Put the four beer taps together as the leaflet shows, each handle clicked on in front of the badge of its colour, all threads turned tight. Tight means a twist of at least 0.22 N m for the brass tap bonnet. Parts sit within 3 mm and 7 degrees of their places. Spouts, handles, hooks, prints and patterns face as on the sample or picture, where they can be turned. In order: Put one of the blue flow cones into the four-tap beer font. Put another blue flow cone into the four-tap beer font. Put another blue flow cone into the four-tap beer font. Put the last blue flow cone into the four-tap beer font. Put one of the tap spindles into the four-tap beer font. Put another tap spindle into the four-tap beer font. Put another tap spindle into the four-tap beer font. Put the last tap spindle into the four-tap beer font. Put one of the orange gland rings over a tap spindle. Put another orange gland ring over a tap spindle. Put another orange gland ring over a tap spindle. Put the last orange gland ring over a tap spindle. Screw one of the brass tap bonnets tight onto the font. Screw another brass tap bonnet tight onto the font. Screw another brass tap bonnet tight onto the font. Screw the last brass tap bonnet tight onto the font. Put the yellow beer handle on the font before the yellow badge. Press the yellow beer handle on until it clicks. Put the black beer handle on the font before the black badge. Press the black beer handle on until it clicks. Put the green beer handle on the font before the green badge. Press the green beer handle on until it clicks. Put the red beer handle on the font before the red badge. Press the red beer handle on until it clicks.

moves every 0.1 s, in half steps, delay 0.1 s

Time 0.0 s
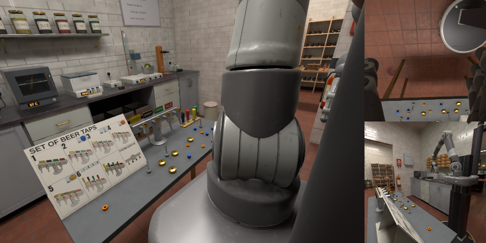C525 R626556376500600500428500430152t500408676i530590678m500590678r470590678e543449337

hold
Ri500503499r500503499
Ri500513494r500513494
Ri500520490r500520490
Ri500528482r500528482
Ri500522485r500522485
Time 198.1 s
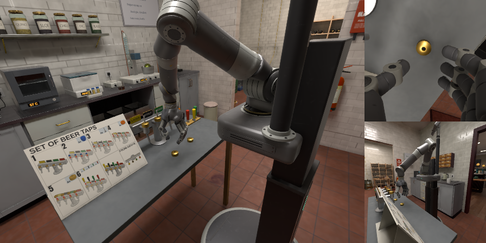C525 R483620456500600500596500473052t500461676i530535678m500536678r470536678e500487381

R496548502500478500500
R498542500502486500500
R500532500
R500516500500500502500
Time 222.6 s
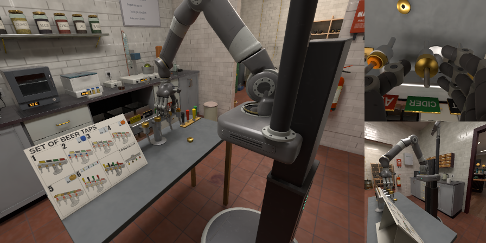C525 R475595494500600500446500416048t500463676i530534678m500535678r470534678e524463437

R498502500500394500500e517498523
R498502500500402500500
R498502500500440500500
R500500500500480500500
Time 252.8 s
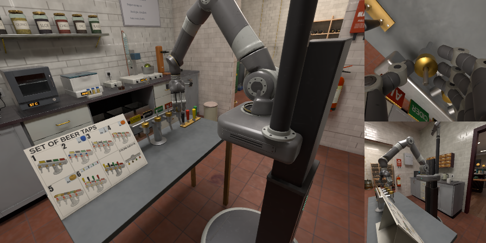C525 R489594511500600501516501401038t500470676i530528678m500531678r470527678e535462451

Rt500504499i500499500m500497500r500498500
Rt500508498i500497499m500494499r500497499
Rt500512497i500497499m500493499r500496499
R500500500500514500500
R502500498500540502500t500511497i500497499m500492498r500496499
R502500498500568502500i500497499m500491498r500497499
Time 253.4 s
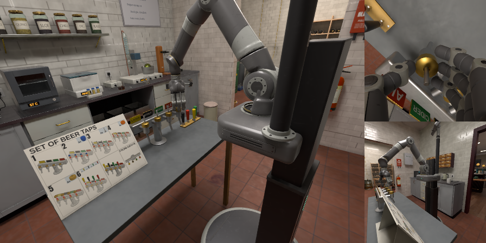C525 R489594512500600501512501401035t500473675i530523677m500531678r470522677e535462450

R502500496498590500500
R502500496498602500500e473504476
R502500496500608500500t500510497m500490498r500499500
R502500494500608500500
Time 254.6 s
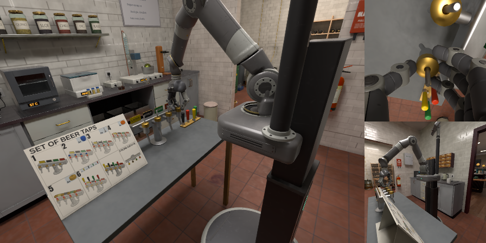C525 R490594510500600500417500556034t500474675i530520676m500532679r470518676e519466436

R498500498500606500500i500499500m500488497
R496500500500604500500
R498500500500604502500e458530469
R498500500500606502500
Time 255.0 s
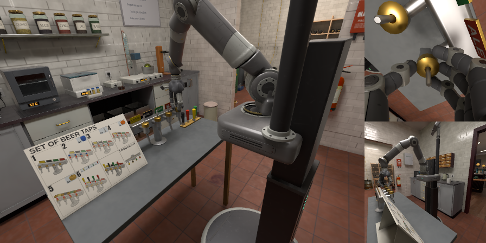C525 R489594510500600500485500599034t500475675i530519676m500532679r470518676e510472429

R498500502500606500500
R500500502500604500500
R500500502500606500500e458548471
R502500502500606500500
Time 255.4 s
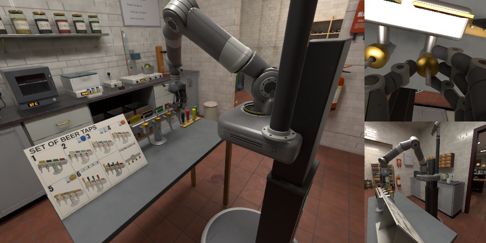C525 R488594510500600501561500579034t500474675i530519676m500532679r470518676e501480423

R502500502500606500500
R502500502500606502500e461558478
R504500500500606502500
R504500500498606500500
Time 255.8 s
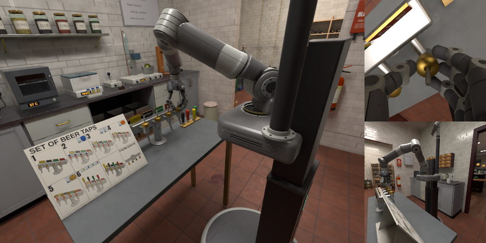C525 R488594511499600501600500509034t500474675i530519676m500532679r470518676e492492417

R504500500498606500500
R504500500500606500500
R504500498500604500500e475568490
R504502498498606502500
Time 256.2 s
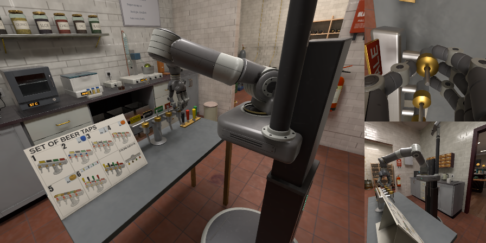C525 R488594511500600501574501433034t500474675i530519676m500531679r470518676e485505414

R504502498498606502500
R504500498498606500500
R504500496498606500500
R504502496500582500500
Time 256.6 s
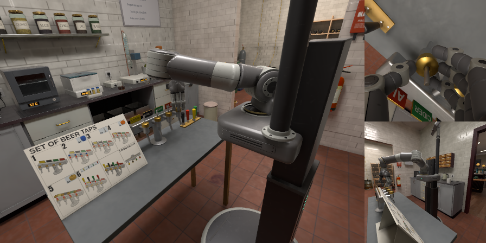C525 R489594512500600501502501400034t500473676i530519676m500531678r470518676e481520413

R502500496500538500500
hold
Rt500511497r500499500
hold
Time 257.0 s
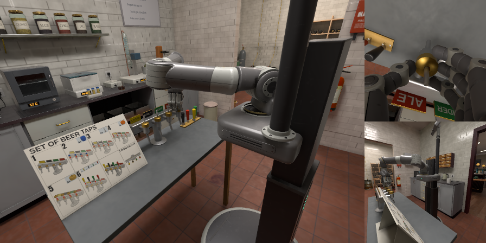C525 R489594512500600501465501406034t500473676i530519676m500530678r470518676e480527412

R500500500500500500500
hold
R500500498
hold
Rt500507498m500493498
R500500498498494500500t500501500m500499500
R502500496498488500500t500499500i500501500m500501500r500501500
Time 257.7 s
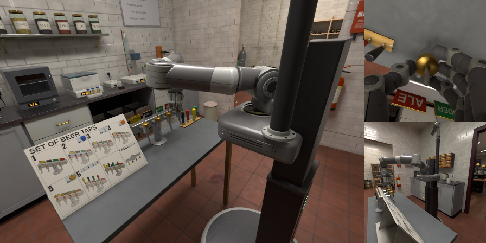C525 R489594512500600502464502407034t500473676i530519676m500531678r470517676e480527412

R502502498498482500500t500498500i500503500m500503500r500503500
R500502498498464500500t500497500i500505500m500504500r500505500
R498502500500430500500t500494500i500509501m500506500r500510501
R498500500500402500500t500492499i500511501r500513501
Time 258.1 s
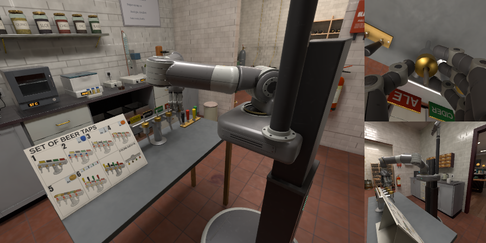C525 R489594511500600501480500402040t500470676i530521676m500533679r470520676e480523413

R498498498500392500500t500493499i500510501m500501499r500512501
R500498500500392498500t500496499i500507501m500498499r500508501
R500500500502392498500t500499500i500504501e520444505
R498500498502392500500
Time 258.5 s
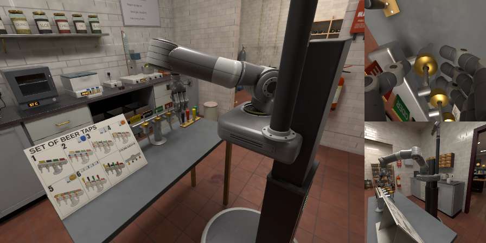C525 R489595511500600500556500417050t500463676i530532677m500536678r470532677e484509414

R498500496500394500500
R500498498500394498500i500501500
R500498498500392498500
R500500498500392500500e535444518
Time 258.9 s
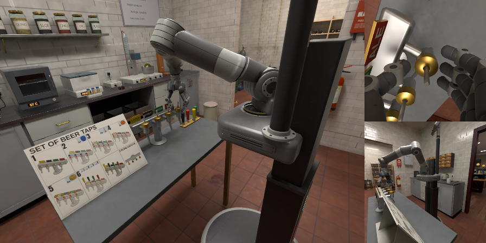C525 R488595511500600500599500486049t500463676i530534678m500535678r470534678e490495416

R502500498500394500500r500501500
R502498498500394500500
R502498498500392500500
R502500498500392500500e539456524
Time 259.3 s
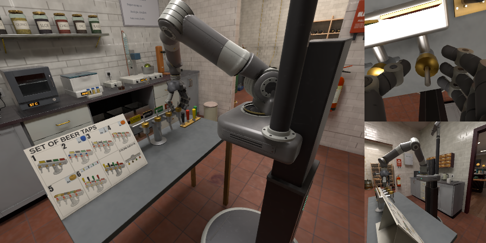C525 R488595510500600500577500564049t500463676i530534678m500535678r470534678e499483422

R502500498502392500500
R502500498502394500500
R504498500500394498500
R504498502500392498500
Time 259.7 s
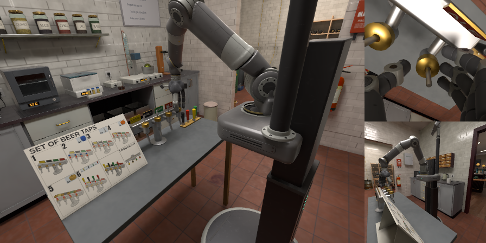C525 R489595510499600501504499600049t500463676i530534678m500535678r470535678e508473428

R502500502500392500500e536478528
R502500500500394500500
R502500500500394498500
R502498502500392498500
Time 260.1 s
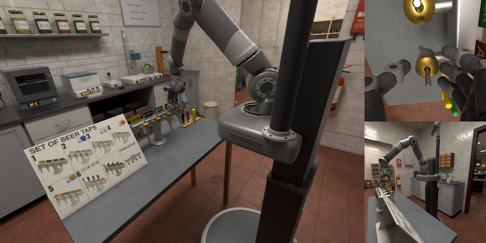C525 R489595510499600501429499570049t500463676i530534678m500535678r470535678e517467434

R500498504500392500500
R500500502500392500500e528490526
R500500502500394498500
R500500502500394498500
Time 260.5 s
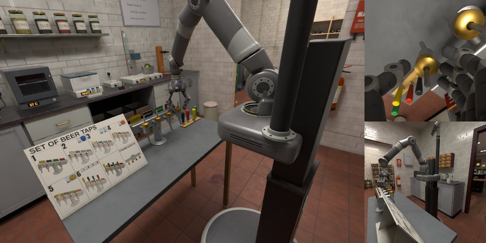C525 R490595511500600501400500493049t500463676i530534678m500535678r470535678e524464441

R500500502500392500500
R500502502500392500500
R498502502500392500500e519498521
R496502500500392500500
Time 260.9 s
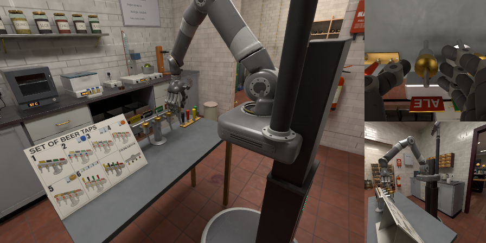C525 R490595511500600501438501422049t500463676i530535678m500535678r470535678e531463447

R498502500500394500500
R500502502500410500500
R500502502500452500500
hold
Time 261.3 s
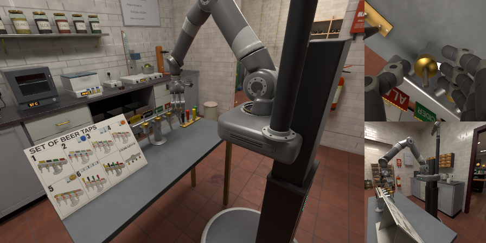C525 R489595511499600500511501401049t500463676i530535678m500535678r470535678e535462451

hold
hold
Rt500506500i500494500m500494500r500494500
Rt500512500i500488500m500489500r500489500
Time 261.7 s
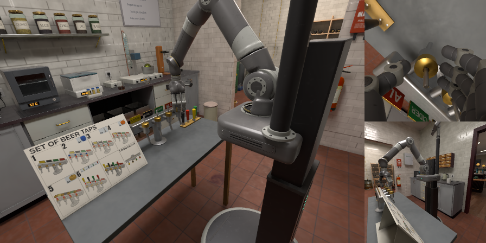C525 R489595511499600500517501401049t500463676i530535678m500535678r470535678e536462452

Rt500512500m500489500r500489500
Rt500512500i500489500m500501500r500488500
Rt500507497i500499499m500496498r500499499
Rt500518492i500495497m500488496r500495497
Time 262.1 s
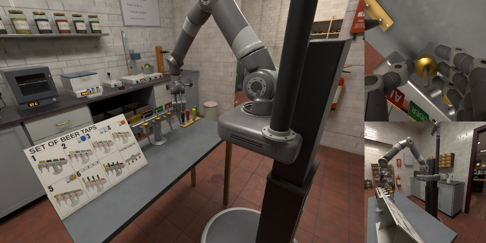C525 R489595511499600500516501401036t500471677i530523678m500531679r470523678e536462452

Rt500528486i500490495m500480494r500491495
Rm500480494
R500498494500510500500t500528488i500490498m500476494r500491498
R502496494500534500500i500495499
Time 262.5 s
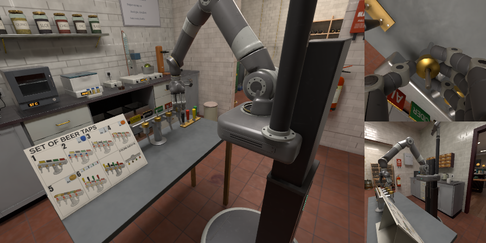C525 R489596512499600500516501401034t500475674i530514674m500532678r470515674e536463452

R502496492500562500500
R502498492500584500500m500474493e477500477
R502498492500598500500
R501498490500602500500
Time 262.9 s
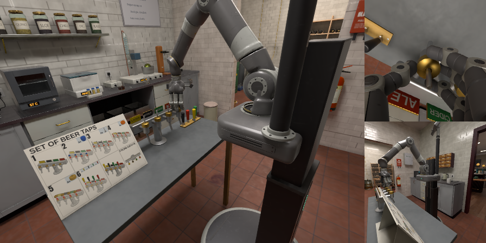C525 R489596512500600500474500403034t500476674i530510673m500533679r470510673e533463450

R499498490500602500500
R498498492500602500500
R496498492502602500500e470506468
R494498492502602500500e466508466
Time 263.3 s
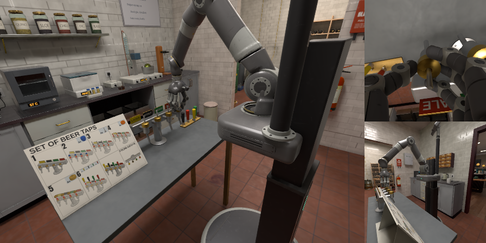C525 R490596512499600500414499449034t500476674i530510673m500533679r470510673e528464445

R494498494500602500500e468510470
R492498494500602500500
R492496496500602500500
R492496498500602500500
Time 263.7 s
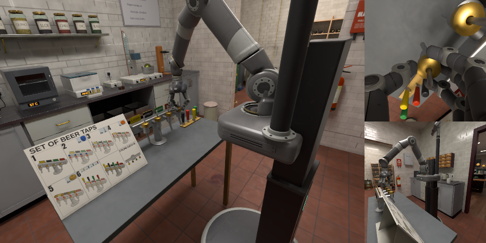C525 R490596511499600501403499525034t500476674i530510673m500533679r470510673e522465439

R492498500498600500500m500472492e460520470
R492498500498602500500
R492498502500602500500
R494496504500602500500t500525490
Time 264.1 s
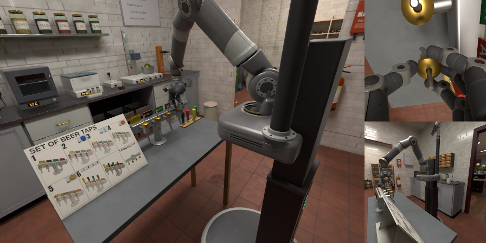C525 R490596510499600500448499586034t500476674i530510673m500533679r470510673e514469433

R496496504500602500500
R496498506498602500500e456538471
R498498506498602500500
R500498506500602500500
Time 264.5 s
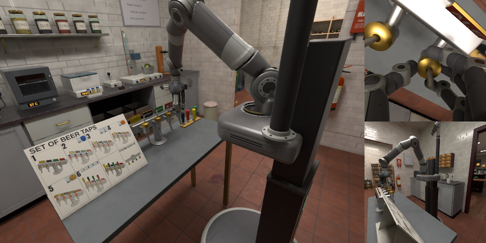C525 R489596509499600501523500597034t500477675i530510673m500533679r470510673e505476426

R502498506500602500500
R504498506500602500500e459550477
R504498506500602502500t500525489i500499500m500471491
R506498504500604502500
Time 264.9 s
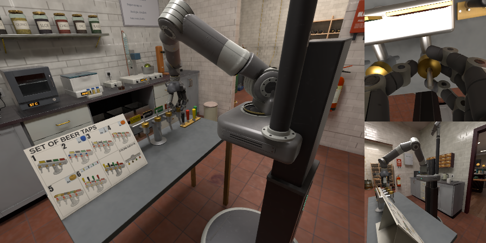C525 R488596510500600501585500553034t500476675i530510673m500533679r470510673e496485420

R508498504498604502500
R508498502498602500500e467560484
R508498500500598500500
R508498498500588502500
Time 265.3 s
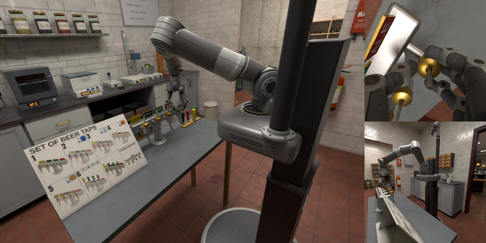C525 R487596511500600500598500478034t500476675i530509673m500533679r470510673e489497416

R508498498500572502500
R508498496500554500500
R506498494500542500500
R506498494500538502500
